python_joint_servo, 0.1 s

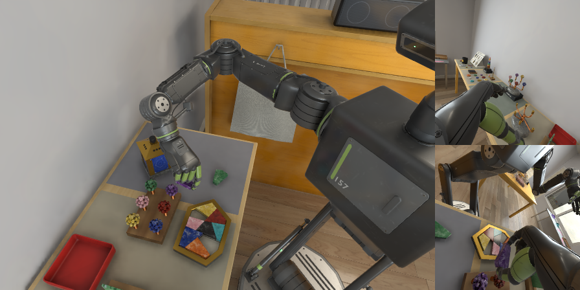R joints 96 82 -100 107 127 -75 -94, 362 -322 153, 16 6 -99, -32 95 1, 33, tips 15 15 124, 15 79 125, 7 45 62, -10 43 56, -22 41 51. L joints 42 38 -17 142 34 -88 92, 462 135 345, 49 -68 -55, -87 -44 -24, 96, tips 15 12 123, 21 -106 124, 4 -106 125, -13 -107 122, -28 -104 102. Torso joints 457. Base. Camera 529 94 755, -38 -58 -72, -85 52 3
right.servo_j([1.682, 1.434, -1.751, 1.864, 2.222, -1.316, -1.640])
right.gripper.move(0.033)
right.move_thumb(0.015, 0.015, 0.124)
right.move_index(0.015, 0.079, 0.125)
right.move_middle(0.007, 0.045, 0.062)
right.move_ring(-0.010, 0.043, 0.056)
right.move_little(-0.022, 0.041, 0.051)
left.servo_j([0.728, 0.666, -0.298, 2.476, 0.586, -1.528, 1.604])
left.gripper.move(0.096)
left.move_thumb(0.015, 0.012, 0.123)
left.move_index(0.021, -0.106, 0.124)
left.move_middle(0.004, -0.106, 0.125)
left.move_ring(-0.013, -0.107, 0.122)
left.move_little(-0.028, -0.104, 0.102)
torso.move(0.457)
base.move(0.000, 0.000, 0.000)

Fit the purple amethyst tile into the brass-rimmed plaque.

right.servo_j([1.572, 1.375, -1.785, 1.884, 2.190, -1.216, -1.738])
right.gripper.move(0.017)
right.move_thumb(0.015, 0.028, 0.122)
right.move_index(0.016, 0.065, 0.123)
right.move_middle(0.007, 0.045, 0.063)
right.move_little(-0.021, 0.041, 0.052)
